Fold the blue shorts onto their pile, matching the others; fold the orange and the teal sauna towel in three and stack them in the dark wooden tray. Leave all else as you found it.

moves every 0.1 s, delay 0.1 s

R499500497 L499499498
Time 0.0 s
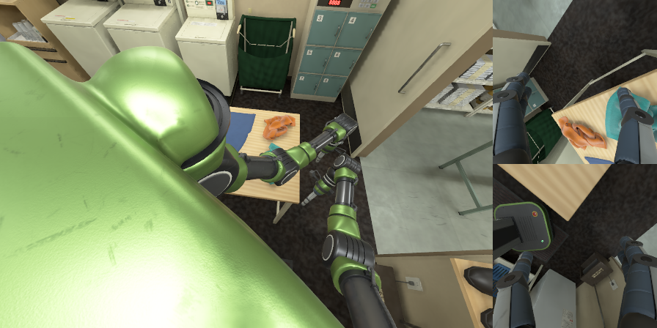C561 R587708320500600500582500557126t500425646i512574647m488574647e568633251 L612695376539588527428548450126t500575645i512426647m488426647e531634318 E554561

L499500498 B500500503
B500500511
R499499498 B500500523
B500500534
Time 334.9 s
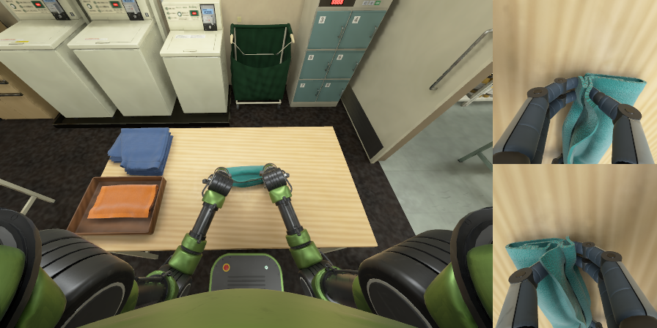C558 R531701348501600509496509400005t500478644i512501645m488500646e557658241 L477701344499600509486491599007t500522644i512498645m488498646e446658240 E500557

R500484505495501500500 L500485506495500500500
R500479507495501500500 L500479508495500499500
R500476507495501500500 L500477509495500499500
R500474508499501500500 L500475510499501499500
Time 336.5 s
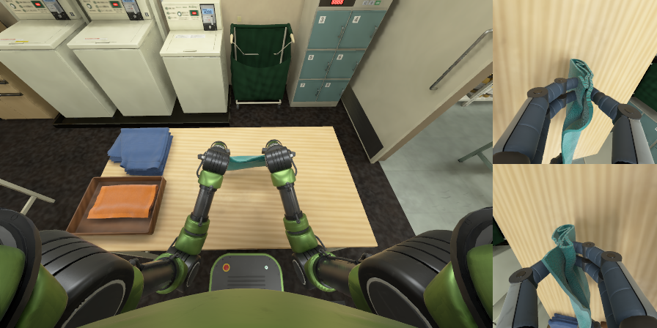C558 R532668361501596526492526404005t500478644i512501645m488500646e553657252 L478669361500596527491473596006t500522644i512498645m488499646e451657253 E500557

R501475505507502501500 L502475508507502500500
R501477504507501500500 L502477507507502500500
R500480503506501500500 L502480506506501500500
R500484502 L501484505505501501500
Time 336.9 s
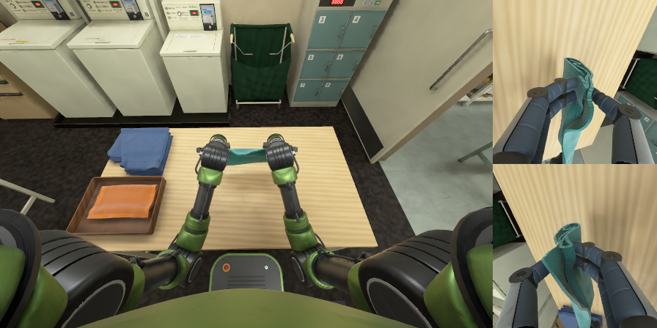C558 R532660363501594534490534406005t500478644i512501645m488499645e553657254 L479660364501594534492466594006t500522644i512498645m488499646e452657256 E500557

R500488502503501500500 L501488503
L501493501502500500500
hold
R500499498501500500500 L500500499501500500500
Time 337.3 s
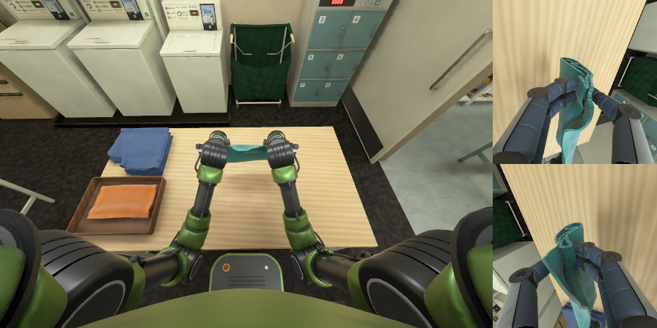C558 R532656364501593537489537408004t500478644i512501645m488499645e552657255 L479656366500593537493463593006t500522644i512498645m488499646e453657258 E500557

hold
hold
hold
hold
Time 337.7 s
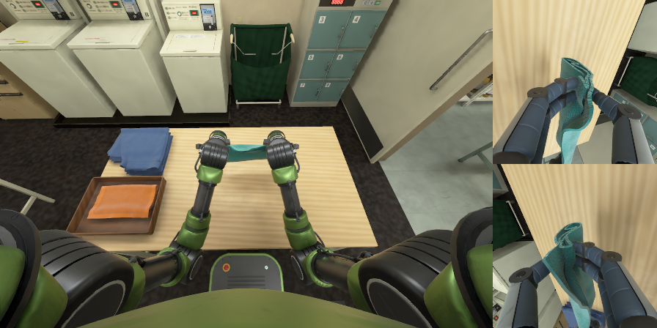C558 R532655364501593537489537408004t500478644i512501645m488499645e552657255 L479656366500593538493462592006t500522644i512498645m488499646e453657258 E500557

hold
hold
hold
hold
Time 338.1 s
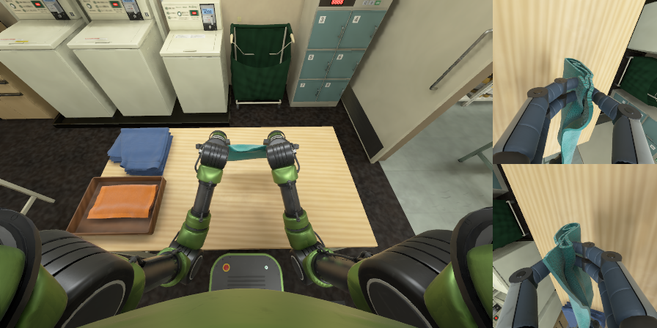C558 R532655364501593537489537408004t500478644i512501645m488499645e552657255 L479656366500593538493462592006t500522644i512498645m488499646e453657258 E500557

hold
hold
hold
hold
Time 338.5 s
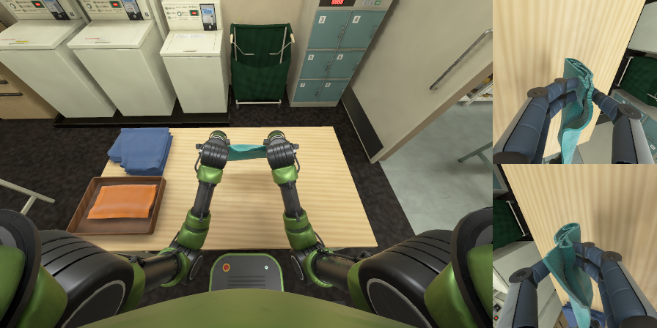C558 R532655364501593537489537408004t500478644i512501645m488499645e552657255 L479656366500593538493462592006t500522644i512498645m488499646e453657258 E500557

hold
hold
B500502500
B499508500
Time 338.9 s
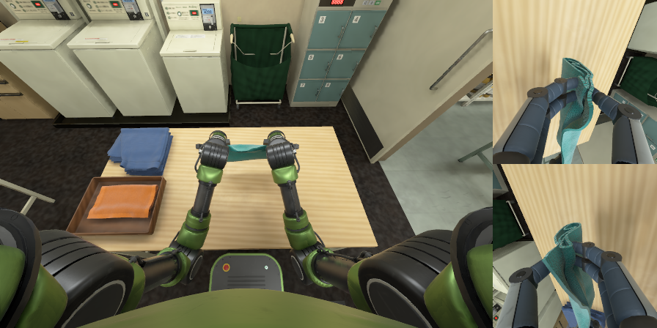C558 R532655364501593537489537408004t500478644i512501645m488499645e552657255 L479656366500593538493462592006t500522644i512498645m488499646e453657258 E500557

B497516500
B495523500
B494530500
R497500498 B494537501
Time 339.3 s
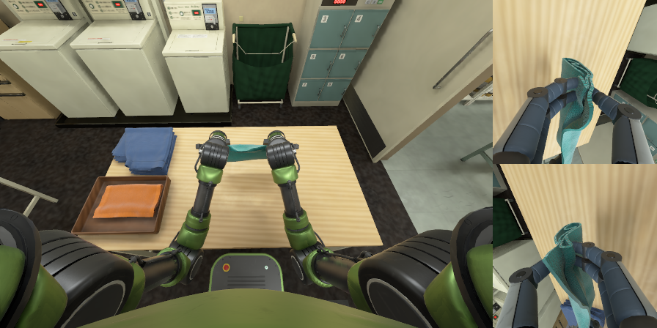C558 R532656364501593537489537408004t500478644i512501645m488499645e553657255 L478656366500593538493462592006t500522644i512498645m488499646e454657258 E500557

B493543501
L499501499 B491548500
B490553500
B489558501
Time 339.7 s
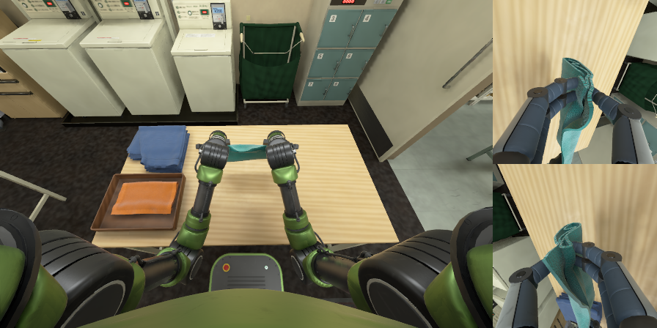C558 R532656364501593537489537408004t500478644i512501645m488499645e555657256 L479656366500593538493462592006t500522644i512498645m488499646e456657258 E500557

B489562501
B488565500
B488567500
B488568501
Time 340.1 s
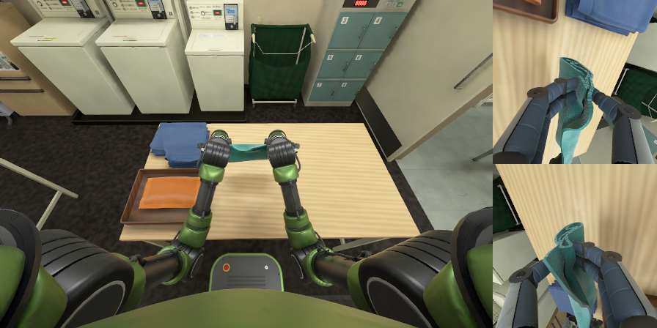C558 R534655366501593537489537408004t500478644i512501645m488499645e559657258 L481656368500593538493462592006t500522644i512498645m488499646e460656261 E500557

B489569500
B488570500
B487570501
B487567502
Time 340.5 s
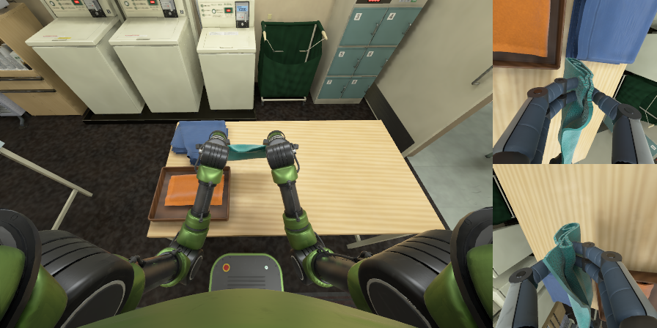C558 R532655364501593537489537408004t500478644i512501645m488499645e557657256 L479656366500593538493462592006t500522644i512498645m488499646e457657258 E500557

B488564501
B489560500
B490557500
B491552501
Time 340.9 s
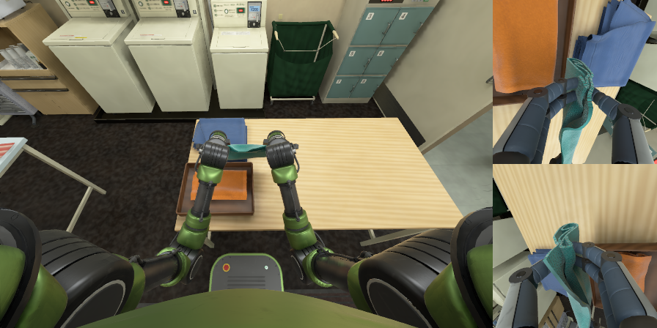C558 R531655365501593537489537408004t500478644i512501645m488499645e553657258 L478656367500593538493462592006t500522644i512498645m488499646e454657260 E500557

B492548501
B493543501
B494537500
B495530499
